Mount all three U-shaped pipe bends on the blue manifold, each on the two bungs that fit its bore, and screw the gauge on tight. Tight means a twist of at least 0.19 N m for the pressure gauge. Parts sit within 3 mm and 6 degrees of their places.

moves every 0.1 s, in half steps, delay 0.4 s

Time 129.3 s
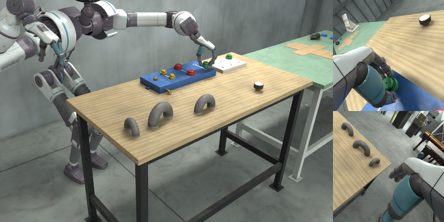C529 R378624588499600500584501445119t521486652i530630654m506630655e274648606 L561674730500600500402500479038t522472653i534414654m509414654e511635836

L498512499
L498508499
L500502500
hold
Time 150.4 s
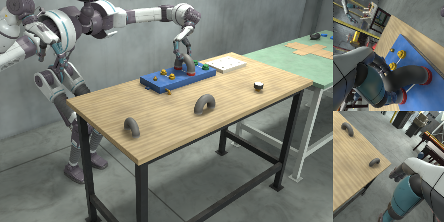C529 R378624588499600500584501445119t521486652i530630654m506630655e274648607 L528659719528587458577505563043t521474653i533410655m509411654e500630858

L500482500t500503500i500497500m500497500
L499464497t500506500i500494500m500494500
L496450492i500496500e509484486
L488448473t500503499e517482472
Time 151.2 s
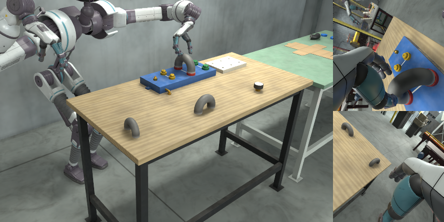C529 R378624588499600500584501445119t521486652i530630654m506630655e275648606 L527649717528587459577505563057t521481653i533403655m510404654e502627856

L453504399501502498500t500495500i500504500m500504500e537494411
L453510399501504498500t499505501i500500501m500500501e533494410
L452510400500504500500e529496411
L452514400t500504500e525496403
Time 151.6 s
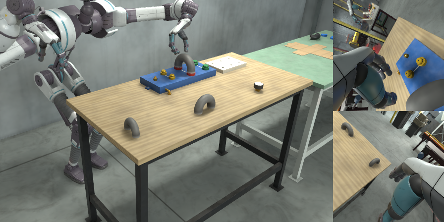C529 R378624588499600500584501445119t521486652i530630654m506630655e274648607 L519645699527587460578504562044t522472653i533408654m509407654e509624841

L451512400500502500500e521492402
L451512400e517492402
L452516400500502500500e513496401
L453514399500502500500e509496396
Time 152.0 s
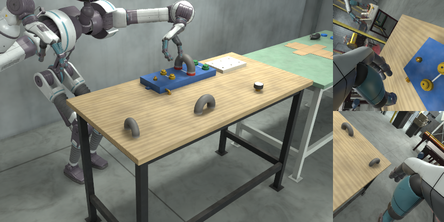C529 R378624588499600500584501445119t521486652i530630654m506630655e274648607 L509648678526588461579504561048t521476654i533408655m509407655e516623821

L455514399500502500500e504498396
L453512399500502500500e499492399
L452512400500504500500e494496395
L452514400e490498396
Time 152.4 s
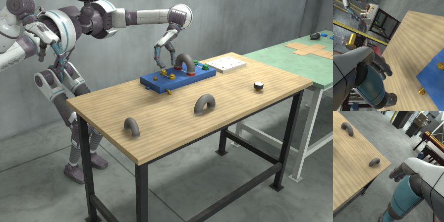C529 R378624588499600500584501445119t521486652i530630654m506630655e274648607 L500650657525589461580503560049t521477653i533408655m509407655e520621800

L452516400501502498500e485496398
L453512399e479496396
L453512399500502500500e473498395
L453516399500502500500e469502395
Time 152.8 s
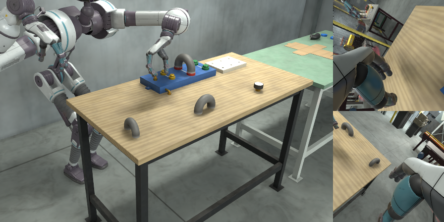C529 R378624588499600500584501445119t521486652i530630654m506630655e274648607 L490653635524589462582502558049t521477653i533408655m509407655e519620777

L455514399500502500500e464500398
L455514399e460502403
L455512399499502497500e453502399
L452514400499504497500e448506401
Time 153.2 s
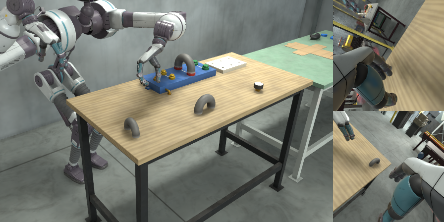C529 R378624588499600500584501445119t521486652i530630654m506630655e274648607 L480656614524590463582502557049t521477653i533408655m509407655e514619755

L452514400e443506404
L456516404500502500500e438508406
L458518409e436510412
L465518421501502498500e439510423
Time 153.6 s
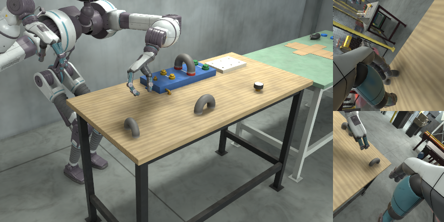C529 R378624588499600500584501445119t521486652i530630654m506630655e274648607 L471659593523590464583501555049t521477653i533408655m509407655e504620733

L472516436e448510441
L482516458e466510464
L491516476e482508484
hold
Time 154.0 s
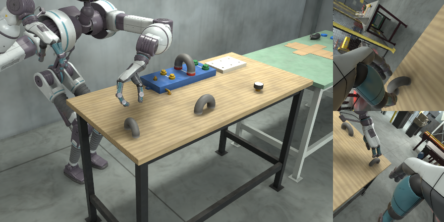C529 R378624588499600500584501445119t521486652i530630654m506630655e274648607 L462662574522591465584500554049t521477653i533408655m509407655e491622714

L501502496
hold
hold
hold
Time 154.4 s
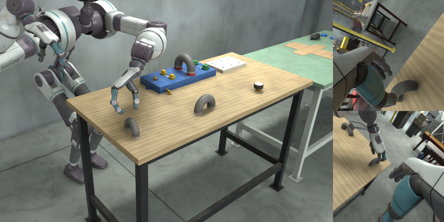C529 R378624588499600500584501445119t521486652i530630654m506630655e274648607 L459665567523591464584500554049t521477653i533408655m509407655e486623708

hold
L502502501
hold
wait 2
L508504490
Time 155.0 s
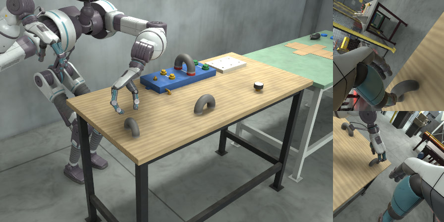C529 R378624588499600500584501445119t521486652i530630654m506630655e274648607 L459665567523590464584500554049t521477653i533408655m509407655e486623708

L514510482
L516526476
L516538478t500498500i500502500m500502500
L509546486
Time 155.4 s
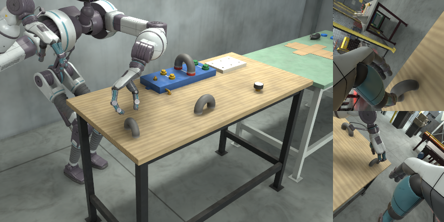C529 R378624588499600500584501445119t521486652i530630654m506630655e274648607 L460666567523590464584500554049t521477653i533408655m509407655e485624708

L504544495t500498500i500503500
L500534500t500495500i500505500m500504500e501514503
L499522502t500492500i500508500m500508500
Lt500490500i500510500m500510500
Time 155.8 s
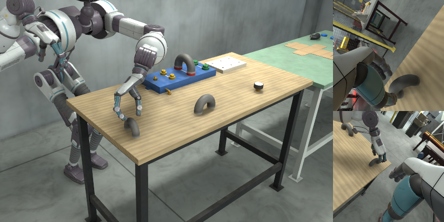C529 R378624588499600500584501445119t521486652i530630654m506630655e274648607 L463673562523591464584500554046t521475653i533409655m509409655e482629704

L500504500t500490500m500511500
Lt500499499i500503499m500501499
Lt501486496i499508497m500505497
Lt502473491i498514495m499511494
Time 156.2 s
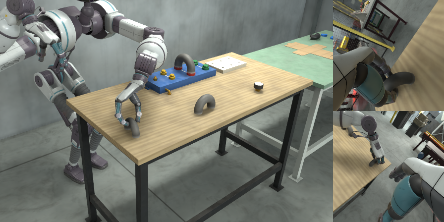C529 R378624588499600500584501445119t521486652i530630654m506630655e274648607 L463678562523590464584500554031t522468653i533417655m509416655e482631704

L500498500t503467488i498517494m499515493
L500490500m499514494
L499480502t503467488i498518494m499516494
L502460507i498519494
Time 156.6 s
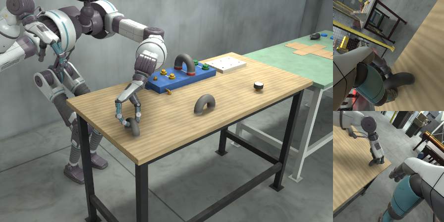C529 R378624588499600500584501445119t521486652i530630654m506630655e274648607 L463678562523590464584500554028t522466653i533419655m509418654e482631704

L505444518499498502500
L512438542e540464538
L519444565500498500500e558462561
L529454587500498500500e571470580
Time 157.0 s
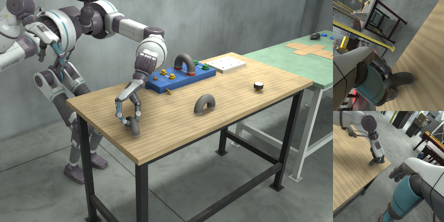C529 R378624588499600500584501445119t521486652i530630654m506630655e274648607 L463675563523590464584500554026t522465653i534419655m509419654e482629705

L532468603e575480592
L536480610501498503500e574486602
L536488610e566492601
L536490610502498501500e559494603
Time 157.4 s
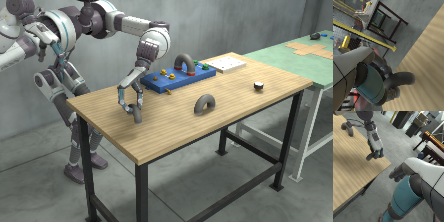C529 R378624588500600500584500445119t521486652i530630654m506630655e274648607 L467663575524590464583500555026t521465652i535419655m509419654e493622716

L534494610502496501500e553496603
L533494612e546496603
L533492612t505468489m500514495e540498603
L536492610502498501500e535500606
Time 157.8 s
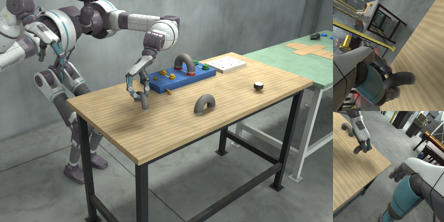C529 R378624588500600500584500445119t521486652i530630654m506630655e274648607 L474660598524590464583500556026t521465652i535419655m509419654e507620738

L536494610e530500609
L536494610502496501500e525502611
L535492612e519500611
L533492612e513504609
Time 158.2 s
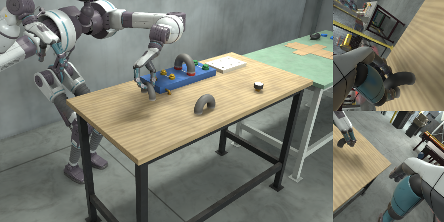C529 R378624588500600500584500445119t521486652i530630654m506630655e274648607 L480659621525590464581500558026t522465653i535419655m509420654e516620761

L534492610501498503500e507500614
L534494610
L536492610502496501500
L535494612e491506613
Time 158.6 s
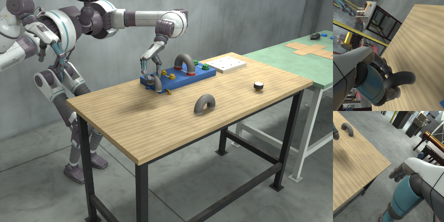C529 R378624588500600500584500445119t521486652i530630654m506630655e274648607 L487658644526590465580500560026t522465653i535419655m509420654e520620785

L536494610502498501500e484500613
L536494610502498501500
L534494608502496501500
L529500598
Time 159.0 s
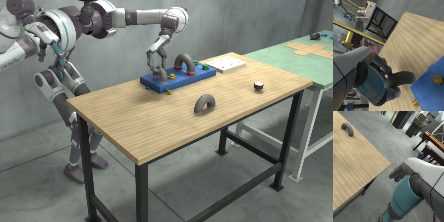C529 R378624588500600500584500445119t521486652i530630654m506630655e274648607 L494657667526590465579501561026t522465653i535419655m509420654e519621809

L525500579e474502580
L519504557
L512506535502498501500
L505506516
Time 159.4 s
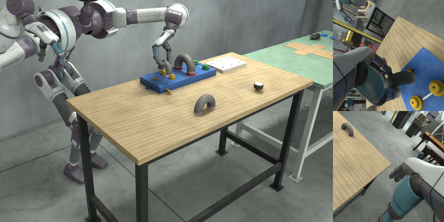C529 R378624588500600500584500445119t521486652i530630654m506630655e274648607 L500656690527590466578501563026t522465653i535419655m509420654e513624832

L503504505
L500500500502500501500
L500498500
hold
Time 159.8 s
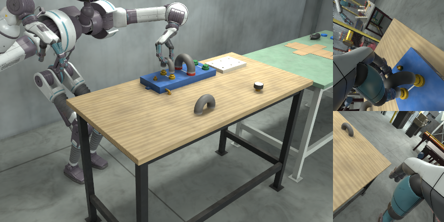C529 R378624588499600500584500445119t521486652i530630654m506630655e274648607 L503657698527590466577501564026t522465653i535419655m509420654e510624841

hold
L499502502494500498500
L497504501487500496500
L497504503485500495500
L497502503487500496500
